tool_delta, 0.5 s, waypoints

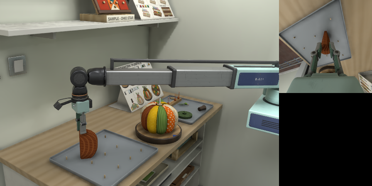R -234 513 1043, 0 100 0, -55 0 84, 24. Base. Camera 661, 1 32 95, 100 -2 0

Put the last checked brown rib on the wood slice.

R455492421500500500476 B500500500
